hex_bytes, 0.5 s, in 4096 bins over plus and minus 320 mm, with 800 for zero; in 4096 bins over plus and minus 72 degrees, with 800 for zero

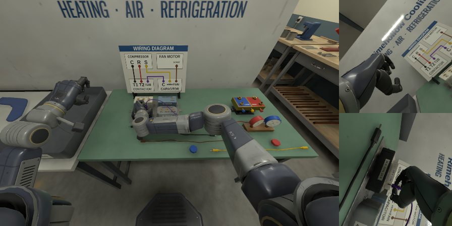R -135 494 494, 41 42 81, -89 -2 46, 2, tips 18 34 107, 18 56 108, 6 44 66, -10 41 58, -22 41 53. L -344 298 392, -3 58 82, -23 79 -57, 17, tips 17 -25 107, 17 -69 108, 6 -43 74, -10 -40 66, -21 -39 60. Base. Camera 570, 0 74 67, 100 0 0

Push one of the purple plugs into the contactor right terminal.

84D7FF82180280A7F5FF7800800800800800800800800800800800800800800800800800800800800800D33800800800800800800800800800800800800800800800800800800
